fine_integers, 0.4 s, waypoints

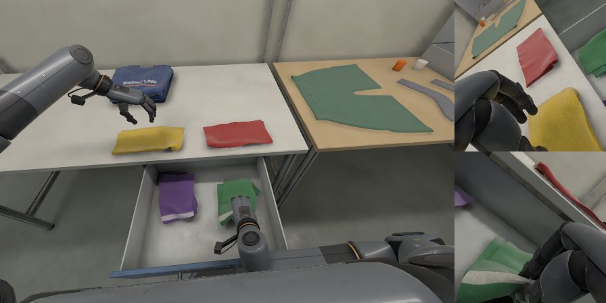R 341 -60 730, 28 0 -96, 96 -1 28, 5, tips 16 32 125, 24 53 126, 6 53 126, -13 48 120. L 627 262 946, 0 -3 -100, -19 98 -3, 42, tips 17 -18 124, 26 -76 125, 6 -76 125, -15 -76 121. Base. Head -5 52. Camera 125 -6 1366, 61 -5 -79, -9 -100 0
34125,-5958,72960,20775,20676,2967,497,1578,3155,12451,2395,5268,12560,560,5335,12600,-1263,4753,12004,62667,26193,94642,2980,-31258,495,4200,1682,-1752,12357,2620,-7620,12475,560,-7585,12485,-1518,-7587,12073,0,0,0,-857,9085

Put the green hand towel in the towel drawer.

32434,-5838,70986,21228,21135,2140,0,2303,7817,10040,2194,2455,11155,560,3710,11726,-1207,4394,11816,62656,26188,94596,2981,-31254,494,4234,1686,-1760,12358,2647,-7620,12473,560,-7587,12481,-1551,-7650,12066,11,-1,-4,-857,9079
